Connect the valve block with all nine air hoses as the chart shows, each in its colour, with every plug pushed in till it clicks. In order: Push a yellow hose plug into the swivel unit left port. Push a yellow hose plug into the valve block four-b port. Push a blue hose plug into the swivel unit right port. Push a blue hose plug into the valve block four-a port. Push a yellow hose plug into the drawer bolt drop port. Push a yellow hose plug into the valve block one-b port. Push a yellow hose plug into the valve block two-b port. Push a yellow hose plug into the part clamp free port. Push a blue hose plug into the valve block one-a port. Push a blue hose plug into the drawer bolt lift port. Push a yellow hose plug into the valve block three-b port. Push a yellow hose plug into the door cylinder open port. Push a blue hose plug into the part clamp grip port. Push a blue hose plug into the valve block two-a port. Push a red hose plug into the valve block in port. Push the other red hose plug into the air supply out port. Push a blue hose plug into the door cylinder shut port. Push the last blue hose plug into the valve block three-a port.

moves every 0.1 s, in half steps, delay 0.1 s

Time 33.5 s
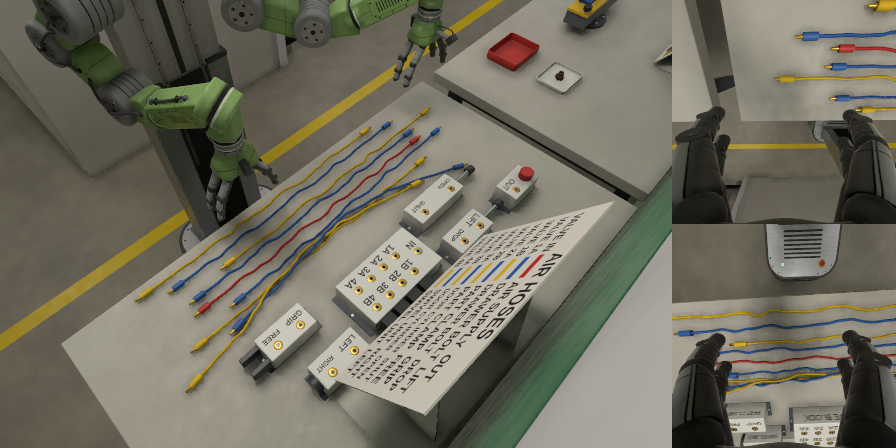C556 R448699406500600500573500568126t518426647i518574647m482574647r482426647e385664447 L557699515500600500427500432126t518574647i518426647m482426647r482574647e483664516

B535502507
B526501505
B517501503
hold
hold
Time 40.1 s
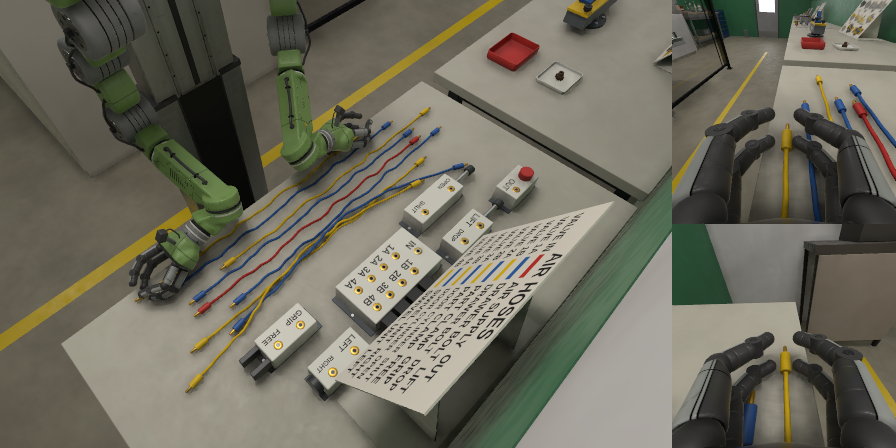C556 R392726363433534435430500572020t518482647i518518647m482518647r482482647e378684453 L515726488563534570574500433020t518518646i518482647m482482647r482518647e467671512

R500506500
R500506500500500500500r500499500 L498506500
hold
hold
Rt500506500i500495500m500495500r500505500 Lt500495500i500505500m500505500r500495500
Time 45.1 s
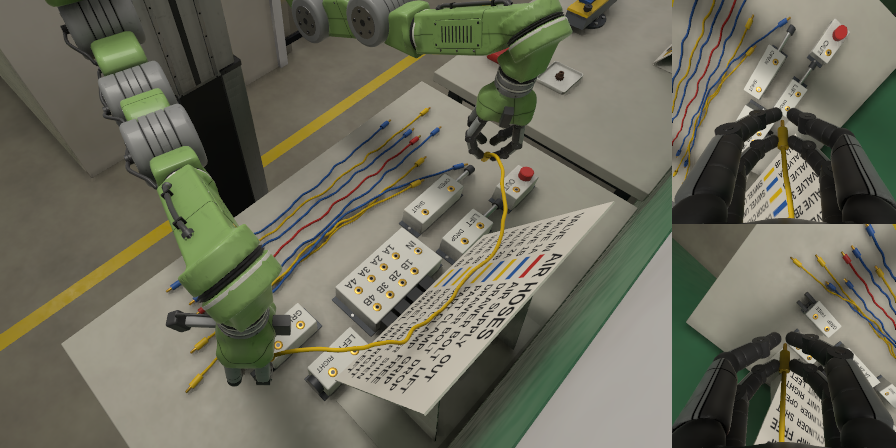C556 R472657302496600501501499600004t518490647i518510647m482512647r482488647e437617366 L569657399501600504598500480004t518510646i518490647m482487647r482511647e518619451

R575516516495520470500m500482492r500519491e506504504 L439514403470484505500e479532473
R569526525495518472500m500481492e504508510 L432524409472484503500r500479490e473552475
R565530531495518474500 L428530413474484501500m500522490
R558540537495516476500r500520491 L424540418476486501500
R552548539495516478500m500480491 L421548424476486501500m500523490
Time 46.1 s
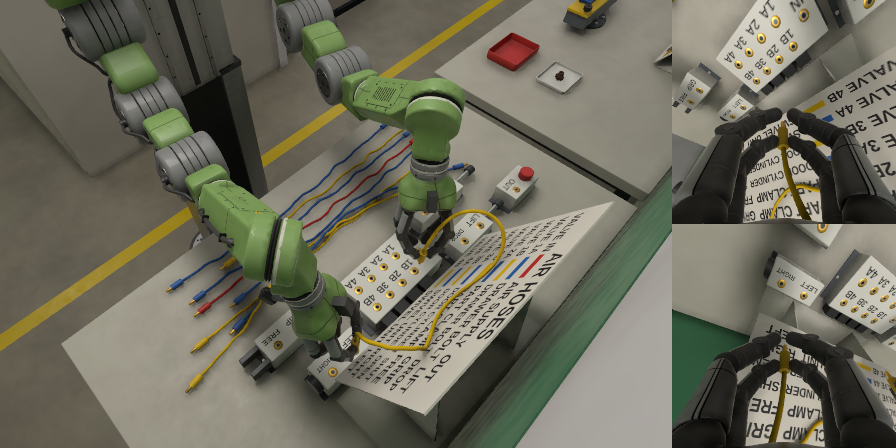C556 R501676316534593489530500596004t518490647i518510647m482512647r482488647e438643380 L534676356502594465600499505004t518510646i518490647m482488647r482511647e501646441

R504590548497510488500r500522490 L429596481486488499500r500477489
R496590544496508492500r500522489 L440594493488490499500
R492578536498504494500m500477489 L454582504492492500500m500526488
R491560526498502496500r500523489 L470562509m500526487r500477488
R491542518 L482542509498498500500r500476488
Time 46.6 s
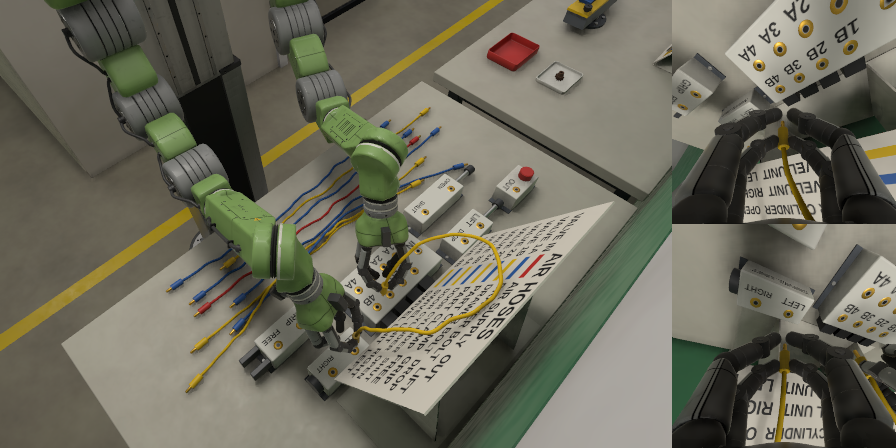C556 R502697326541590485536500593004t518490647i518510647m482512647r482488647e431664392 L519697353506590457599500514004t518510646i518490647m482488647r482512647e490665448

R493524512m500476489 L490524508498498500500m500527487
R498510508r500523488 L496512506
R498504506m500476488r500524488 L498504504m500527486
Rm500475488 L500500504r500475487
Lm500528486
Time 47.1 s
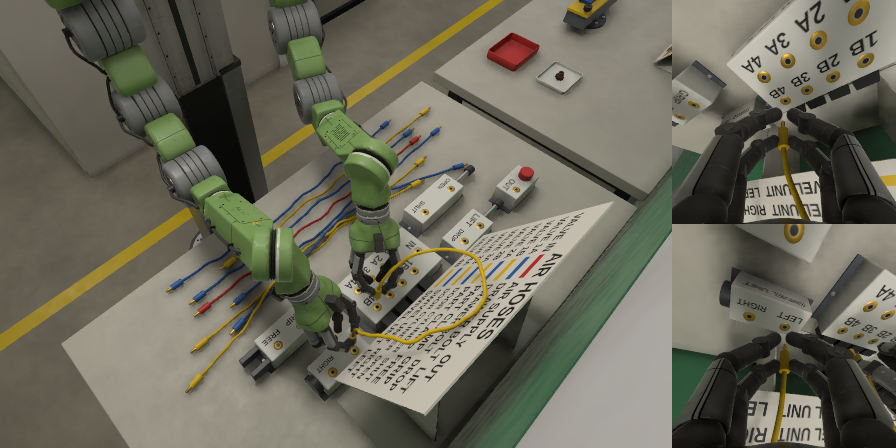C556 R500703327541590484536500593004t518490647i518510647m482512647r482488647e429669396 L517703354507590457599500515004t518510646i518490647m482488647r482512647e488669450

Rr500525488 Lm500528485
Rm500475487
Rm500474487r500525487 Lr500474487
Lm500529485
R500496504r500526487 L500496506m500529484r500474486
hold
R500496506m500473486r500526486 Lr500473486
Lm500530484
Rr500527486 Lm500530483
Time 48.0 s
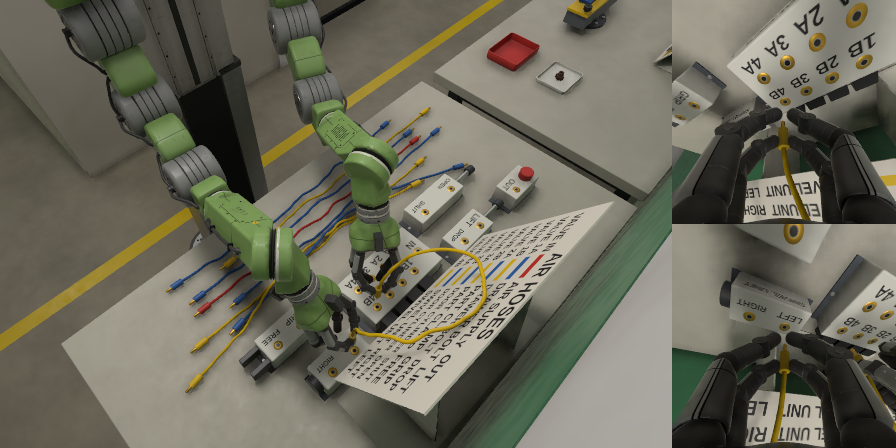C556 R500702328541590484536500593004t518490647i518510647m482512647r482488647e429669396 L517702354507590457599500515004t518510646i518490647m482488647r482512647e488669451

R500500502m500472486 L500502502r500473485
R504522502496502502500m500472485 L500522500506500496500r500472485
R508546502494502504500 L502546500512500493500
R508550502494500504500r500528485 L502548500512500495500
R502532502m500471485 L500534502m500531482
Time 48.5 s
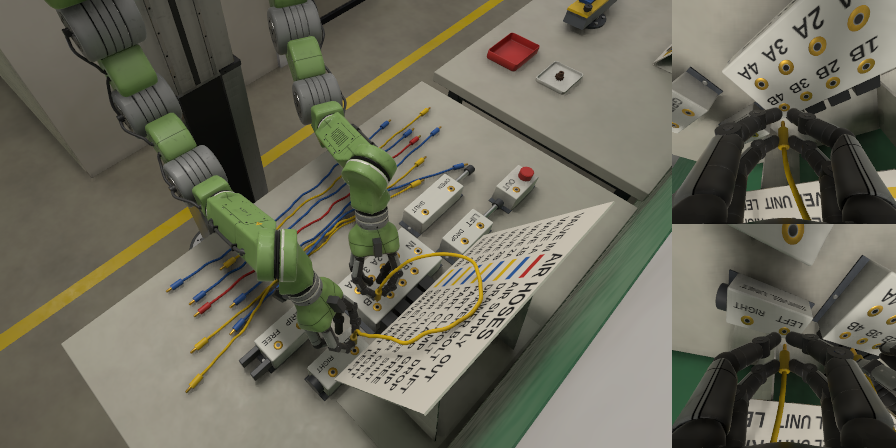C556 R501707328540590482537502593004t518490647i518510647m482512647r482488647e429670397 L518707354509592461599497515004t518510646i518490647m482488647r482512647e487668449

R500520504 L500518502r500471484
R498512504m500471484r500529485 L498512504
R500510504 L500508504
R500510502m500470484r500529484 L500510504m500532481
L500508502r500470483
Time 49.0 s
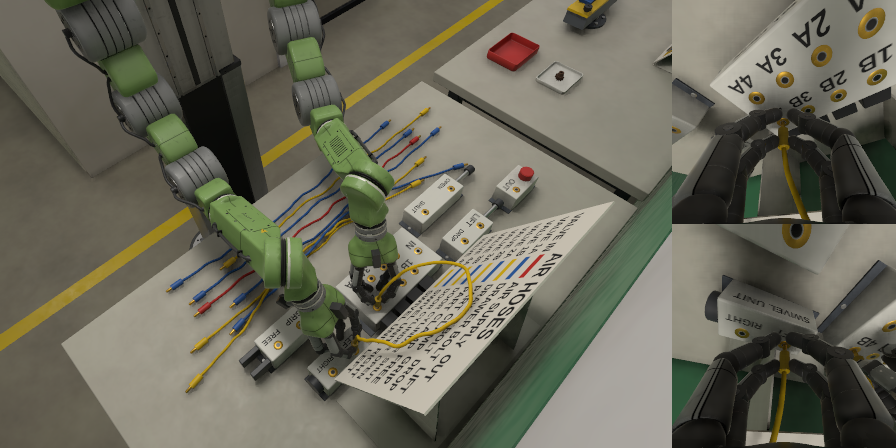C556 R502713328539590481537504593004t518490647i518510647m482512647r482488647e429672398 L518713354510592463599496515004t518510646i518490647m482488647r482512647e487669449

Rm500470483r500530484
hold
Lm500532481
R500502504500500502500r500530483 Lr500469483
R500502502505500512500m500469483r500531483 L500502502510500502500
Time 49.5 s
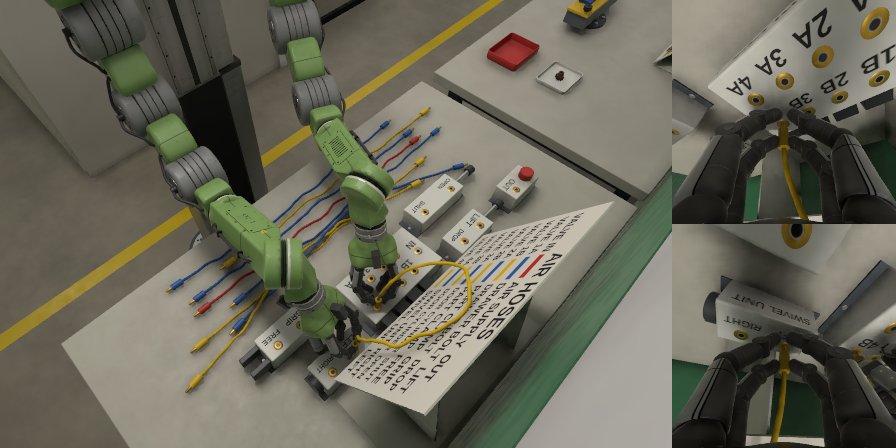C556 R502714327539590481537504593004t518490647i518510647m482512647r482488647e429672398 L518714354510592463599496515004t518510646i518490647m482489647r482512647e487669449

R502500502511500525500 L500502502522498503500m500533480r500469482
R504498502512502533500 L500500498528498503500
R504500502512502535500m500469482 L500500498528498503500
R500506502509500524500r500532482 L500508504518500503500r500468482
R498518504m500468482 L498518508508500502500
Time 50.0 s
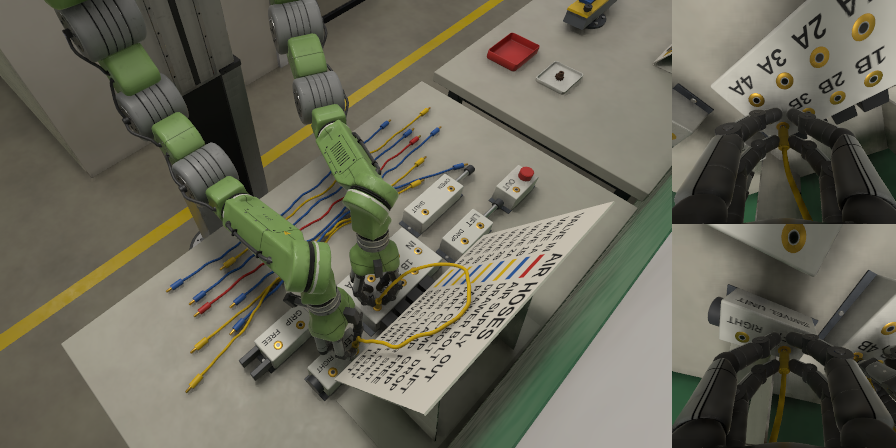C556 R502714327521597488537504593004t518490647i518510647m482512647r482488647e437663392 L518714353508597478599495515004t518510646i518490647m482489647r482512647e489659440

R496528506 L498528510m500533480r500468481
R496534506 L498534510
R496532504m500468482 L500532508m500533480r500467481
R498522502r500533482 L500524506
R498514502 L500516504m500533481r500466481
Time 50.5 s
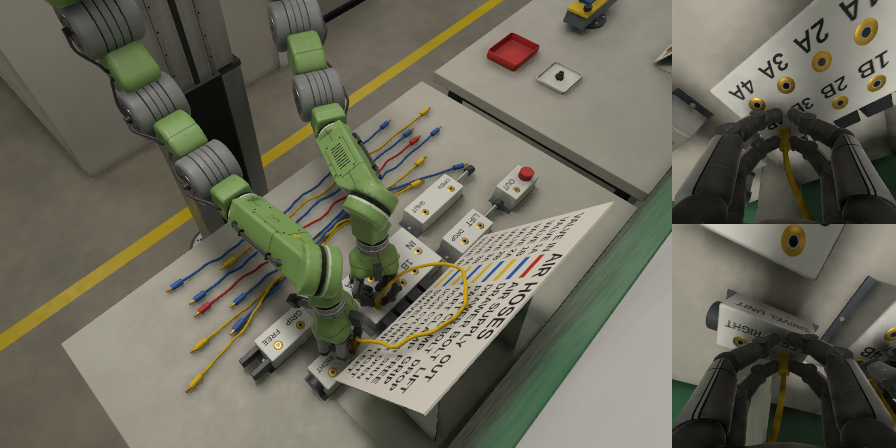C556 R502716328518598488536504593003t518490647i518509646m482511646r482488647e439662391 L518716354508598480599495515003t518510646i518491646m482490646r482513646e489658439

R498506502t500497500i500504501m500471483r500531482 L502506504t500503500i500496500m500530482r500468482
R500504502t500492500i500511501m500477485r500525484 L500504502t500508500i500489500m500524484r500474484
Rt500491500i500512501m500479486r500523485 L500504504t500509500m500522485r500476484
R498504504i500512501m500481487r500521486 Li500493500m500521486r500478485
Ri500511501m500482488r500520487 Li500495501m500519488r500479487
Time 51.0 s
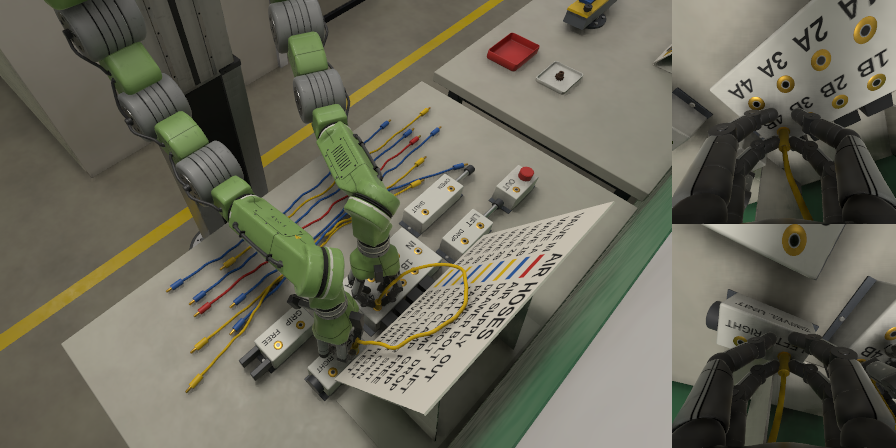C556 R502716327517598489536504593014t518484647i518513645m482511645r482488645e439661391 L518716353507598481599496515016t518517647i518484646m482489645r482512645e489657439

Ri500511502m500483490r500519489 Lm500518489r500480488
Rt500497501i500511502m500484491r500518490 Li500495502m500517491r500481490
Ri500510503m500485493r500516491 Li500494502m500516492r500483491
Rm500487494r500515492 Lm500515493r500484492
Rt500497501m500488494r500514493 Li500493503m500514494r500485493
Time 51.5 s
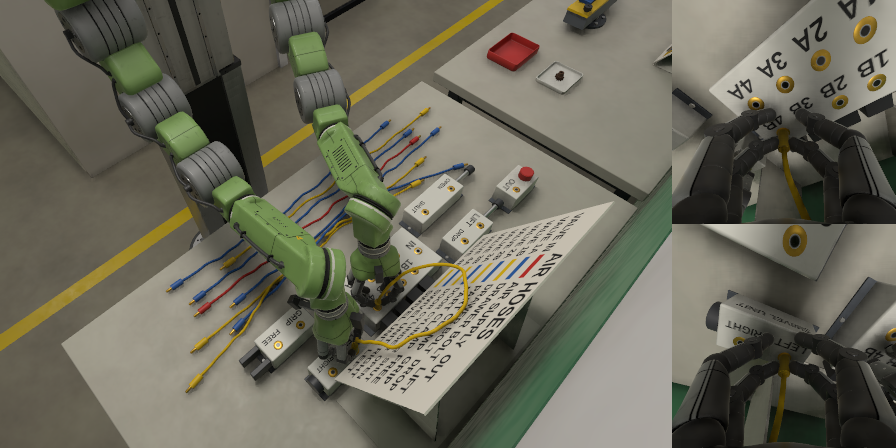C556 R502716327516598490536504593022t518482646i518520645m482512644r482488644e439661391 L518716353507598482599496515020t518520647i518483645m482488643r482512644e489657439

Rt500497501m500489495r500513494 Li500492503m500512495r500486494
Rt500497501i500507503m500491496r500512494 Lm500511496r500488495
Rm500492497r500511495 Li500492503m500510496r500489495
Ri500507504m500493498r500510496 Li500491503m500509497r500490496
Rm500494498r500509496 Lm500507497r500491497
Rm500495498r500507497 Li500491503m500506498r500492498
Rt500501500i500507503m500497499r500506498 Li500490503m500505498r500494498
Rm500498499r500505498 Lm500504499r500495498
Ri500507503m500499500r500504499 Lm500503500r500496499
R500502504m500500501r500503499 L498502504m500502500r500497499
R498492504m500501501r500502500 L498492506i500491503m500501500r500498500
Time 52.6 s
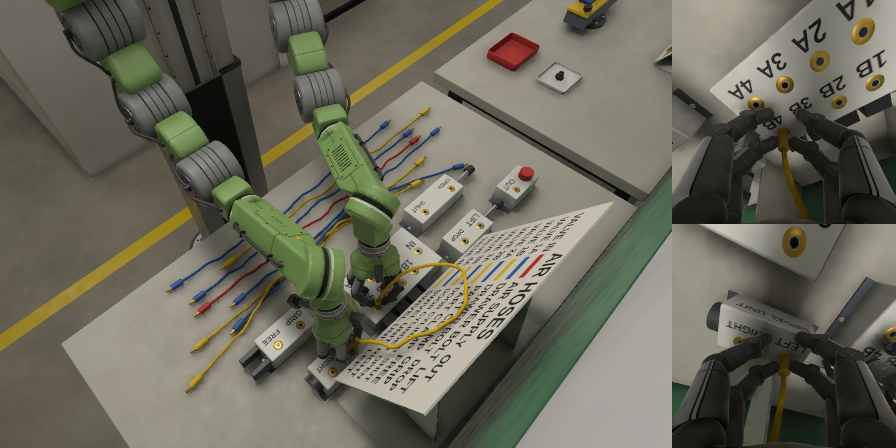C556 R502716328516598490536504593024t518480647i518520647m482513645r482486645e439661391 L518716354507598482599496515022t518520647i518481647m482487645r482513645e489657439

R496480504m500502501r500501500 L498480508500500500500m500499500r500499500
R490466504498498502500i500504501m500504501r500501500 L501466516504504498500m500498500r500500499
R480454505498492508500i500496498m500505501r500499500 L503454524508510496500i500503499m500497501r500501500
R474458505497484518500i500494498r500497501 L506458532516516493500i500507498m500496501r500504501
R472466503497478526500i500494497r500495501 L508466534524522491500m500496501r500505501
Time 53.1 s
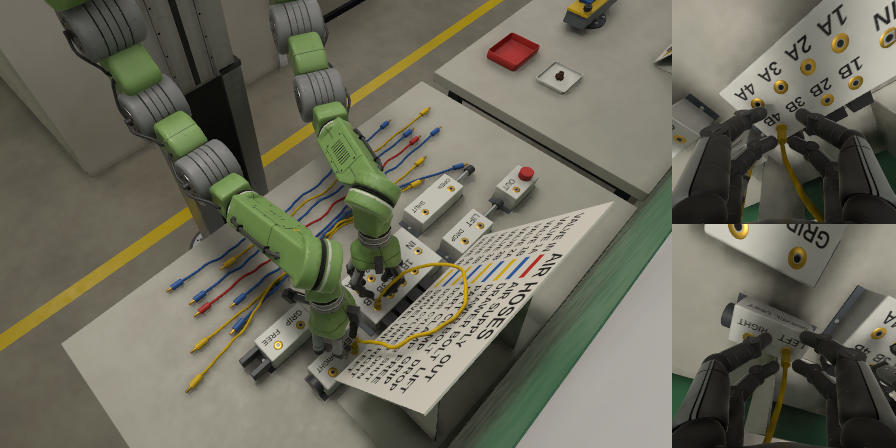C556 R499709328513599490533506594028t518480647i518524649m482518646r482486645e439660391 L518709357507599486599494510029t518520647i518474649m482485646r482514645e489657439

R470472501497474530500r500495501 L512472539529526489500i500505498r500505501
R466476498494474532500t500502499i500497499r500498501 L516474543531528489500t500498500i500504499m500499501r500502501
R458478498492474532500m500499500 L520478553531528487500t500497499i500507498m500505499r500495499
R452478498492474532500 L521478561529528485500t500499500i500502500m500501500r500500501
R444480497492474532500t500501500 L525482571529528485500
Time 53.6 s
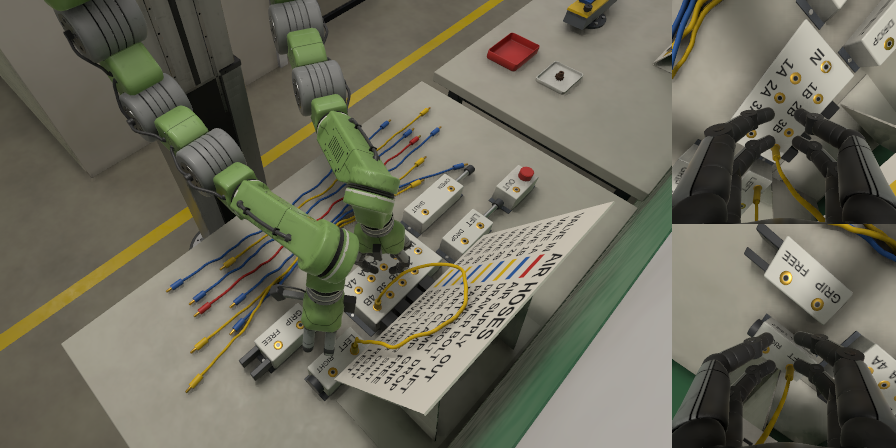C556 R489703327490598486509515598021t518481646i518519646m482519646r482482647e441653391 L523703368517598507598485485018t518518646i518483646m482483646r482517646e489650437

R440482497491476532500 L530482578529528483500m500498501r500502501
R434488495491476532500 L536486586531526483500
R430490491490474534500 L540490592531526483500
R424494488490474534500 L543494598529526483500
R421496486491474532500 L547496602529528481500
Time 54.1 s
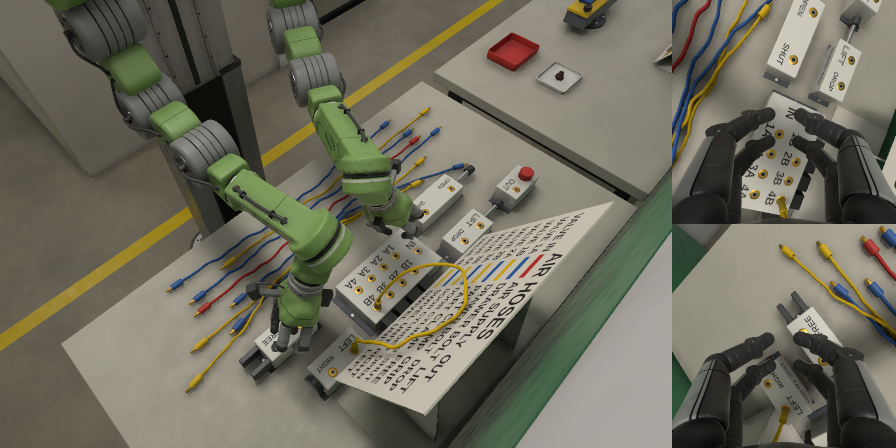C556 R473700325469591474482521596020t518482646i518518646m482518646r482482647e438652395 L532700388533591524588479458019t518518646i518482647m482482647r482518647e487652445

R417498486489476531500 L551498607529526481500
R417498484489476531500 L551500609529526481500
R417504484491476532500 L551504607529526483500
R419506482491474532500 L555506607529526481500
R421510482489474531500 L555508603529526481500
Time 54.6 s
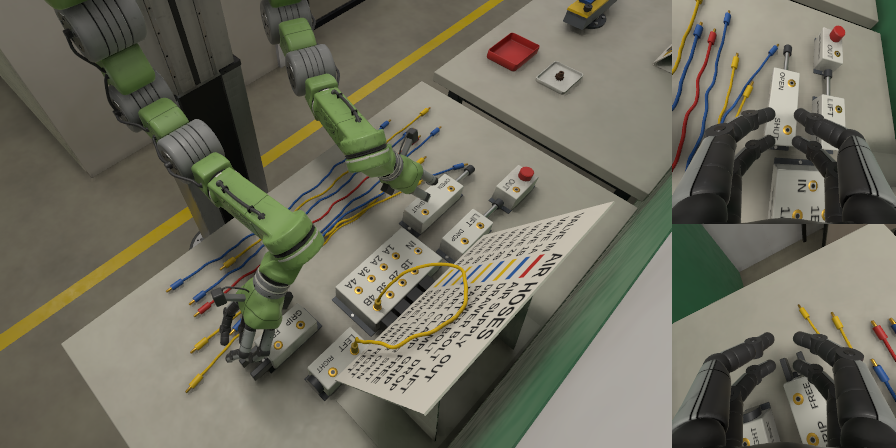C556 R451700320454578458456520587020t518482646i518518646m482518646r482482647e429658402 L545700415553578533572479434019t518518646i518482647m482482647r482518647e484660464

R425512480489476531500e460530532 L553510601529526481500
R431516483489476531500e460528532 L550514594529526481500
R437516485487476529500 L546518588527526479500
R443520487487474529500 L540520578527528479500
R451522488487474529500 L535522568525528477500
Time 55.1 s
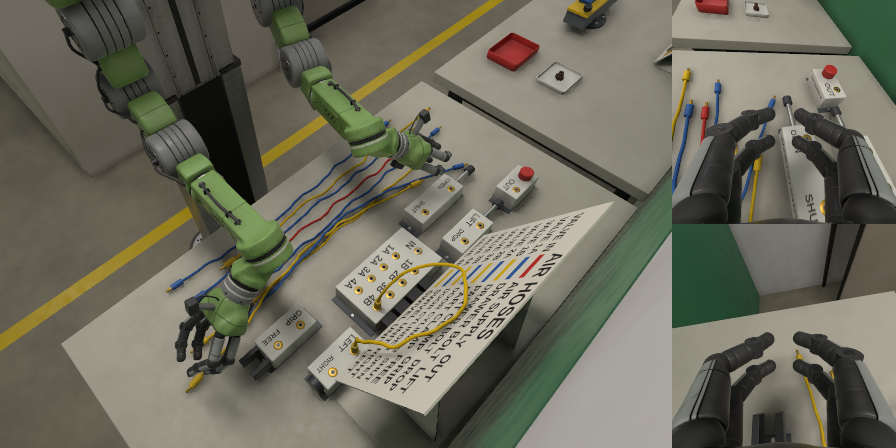C556 R433703315446560440433513573020t518482646i518518646m482518646r482482647e418666411 L559703438572560534551487415019t518518646i518482647m482482647r482518647e479670483

R460526492487474529500 L527526555523528477500
R468528494485474527500 L522528545523528477500
R480526497485478521500 L515526531519524481500
R488522499489482518500 L507522518515520483500
R494516502491486514500 L502516508511514486500
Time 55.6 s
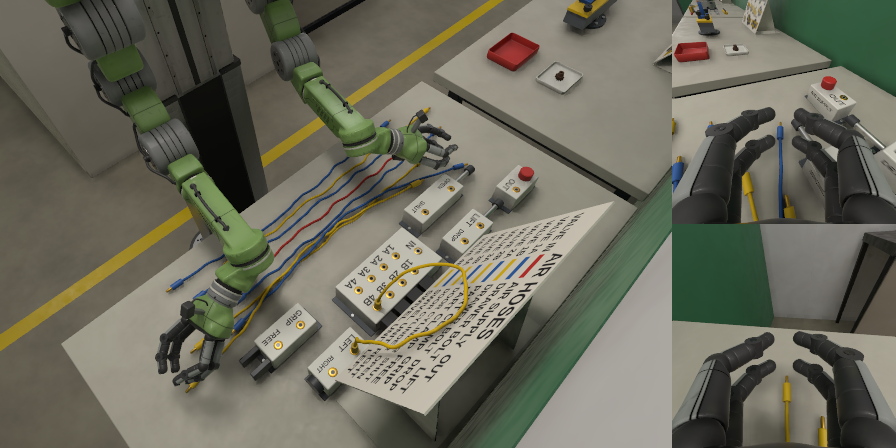C556 R425709312450540424417503556020t518482646i518518646m482518646r482482647e410674420 L565709449588540525529497404019t518518646i518482647m482482647r482518647e472677499

R498510502494490508500 L498510504506508492500
R500506502496496504500 L498504502502504496500
R498502502498498502500 L498502502502504498500
hold
L500500502
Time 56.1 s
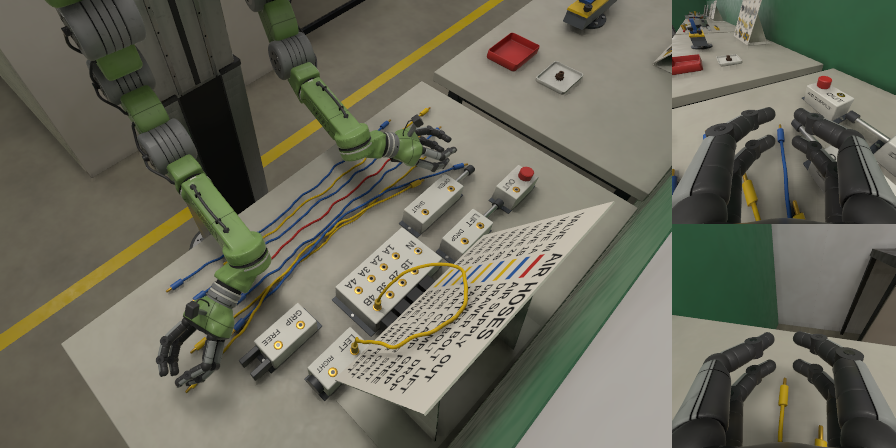C556 R425711312452534419414500551020t518482646i518518646m482518646r482482647e408677422 L566711450591534521523500403019t518518646i518482647m482482647r482518647e470679502

hold
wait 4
L498498500
R500498500
hold
hold
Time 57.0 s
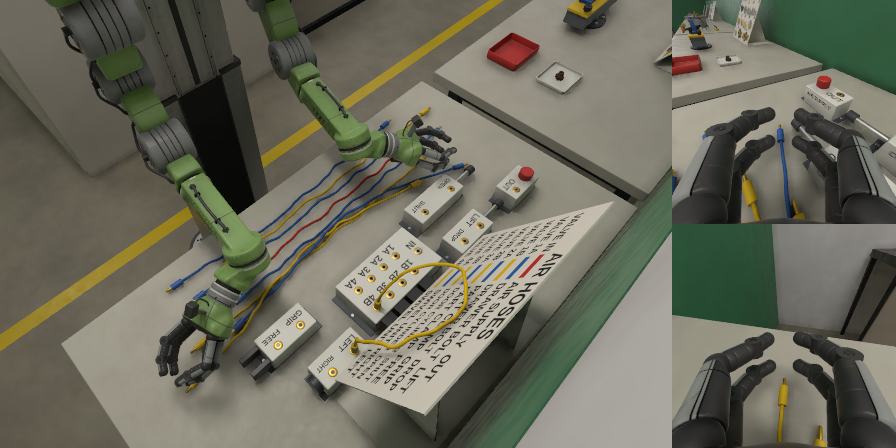C556 R425711312452534419414500551020t518482646i518518646m482518646r482482647e408677422 L566711449591534521523500403019t518518646i518482647m482482647r482518647e470679502

R498500502
R502508508
R511526519
R517544523
R513556519
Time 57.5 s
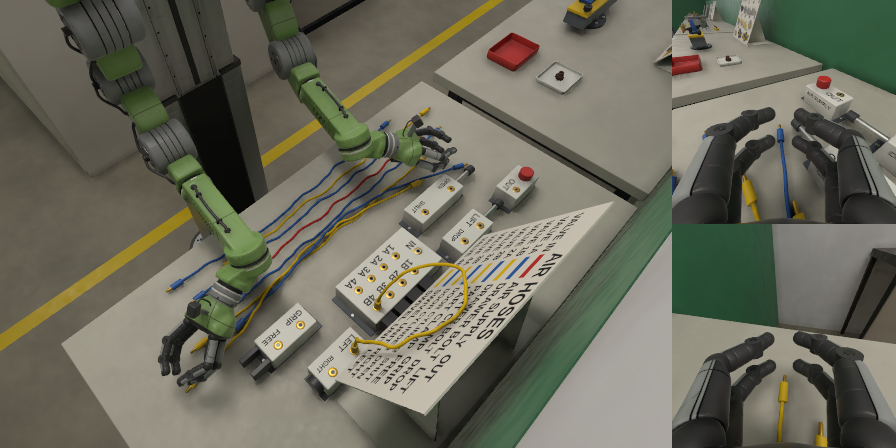C556 R426713313452534419414500551020t518482646i518518646m482518646r482482647e408677423 L566711449591534521523500403019t518518646i518482647m482482647r482518647e470679502

R506554510
R502544504
R500528502
R498516502
R498508502
